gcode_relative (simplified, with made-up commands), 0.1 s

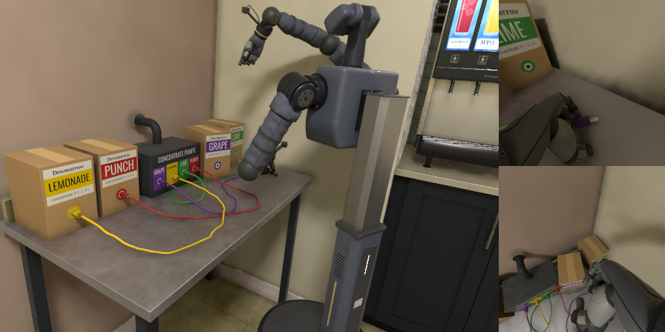R 455 228 543, -8 54 -84, 89 -34 -30, 16, tips 16 25 106, 17 68 108, 6 43 74, -10 40 66, -22 39 60. L 488 -31 0, -2 -48 -87, -100 4 0, 16, tips 17 -25 106, 17 -69 108, 6 -43 74, -10 -40 66, -21 -39 60. Base. Camera -729 903 523, 80 -52 -30, -52 -85 8

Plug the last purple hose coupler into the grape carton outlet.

T1 G91 G1 X0.0 Y0.0 Z0.0 A0.0 B0.0 C0.0 S15.2
T2 G91 G1 X0.0 Y0.0 Z0.0 A0.0 B0.0 C0.0 S16.1
